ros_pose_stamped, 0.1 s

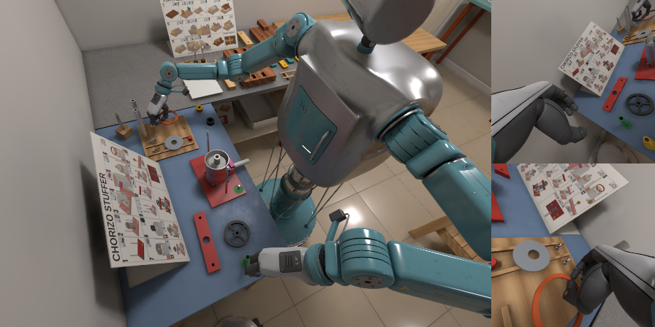R 553 -401 63, 0 0 -100, 88 48 0, 0, tips 18 36 106, 19 53 108, 7 44 66. L 449 329 301, 0 0 -100, -90 43 0, 35, tips 15 -22 124, 21 -72 125, 4 -72 125. Base. Camera 583 363 840, -31 -47 -83, -90 42 10
right_pose: {position: {x: 0.5531, y: -0.4014, z: 0.0635}, orientation: {x: 0.509, y: 0.861, z: -0.001, w: 0.001}}
right_gripper: {position: 0.0000}
right_thumb: {thumb_x: 0.0177, thumb_y: 0.0359, thumb_z: 0.1058}
right_index: {index_x: 0.0189, index_y: 0.0533, index_z: 0.1076}
right_middle: {middle_x: 0.0066, middle_y: 0.0439, middle_z: 0.0662}
left_pose: {position: {x: 0.4489, y: 0.3294, z: 0.3013}, orientation: {x: -0.534, y: 0.845, z: -0.001, w: 0.002}}
left_gripper: {position: 0.0353}
left_thumb: {thumb_x: 0.0148, thumb_y: -0.0219, thumb_z: 0.1239}
left_index: {index_x: 0.0207, index_y: -0.0721, index_z: 0.1250}
left_middle: {middle_x: 0.0039, middle_y: -0.0723, middle_z: 0.1251}
base: {forward: 0.0000, left: 0.0000, turn_left: 0.000}

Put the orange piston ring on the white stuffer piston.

right_pose: {position: {x: 0.5541, y: -0.3985, z: 0.1185}, orientation: {x: 0.509, y: 0.861, z: 0.000, w: -0.001}}
right_thumb: {thumb_x: 0.0177, thumb_y: 0.0379, thumb_z: 0.1047}
right_index: {index_x: 0.0193, index_y: 0.0512, index_z: 0.1063}
right_middle: {middle_x: 0.0066, middle_y: 0.0439, middle_z: 0.0661}
left_pose: {position: {x: 0.4489, y: 0.3292, z: 0.3014}, orientation: {x: -0.534, y: 0.845, z: -0.001, w: 0.002}}
left_gripper: {position: 0.0350}
left_thumb: {thumb_x: 0.0149, thumb_y: -0.0218, thumb_z: 0.1240}
left_middle: {middle_x: 0.0039, middle_y: -0.0714, middle_z: 0.1251}
base: {forward: 0.0000, left: -0.0001, turn_left: 0.000}
